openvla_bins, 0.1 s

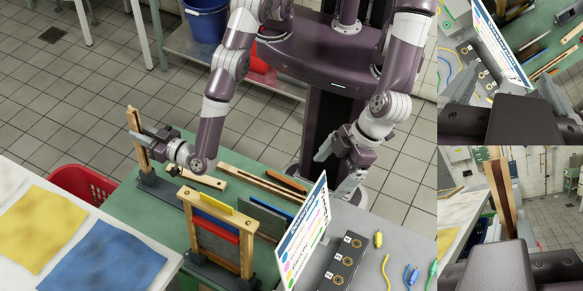R -232 -40 1439, -85 -38 36, 52 -66 54, 23. L 254 67 1151, -39 65 65, -28 -76 59, 94. Base. Camera 1305, -5 -65 -76

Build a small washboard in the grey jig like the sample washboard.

128 131 132 128 128 128 0 128 128 128 128 128 128 255 128 128 128
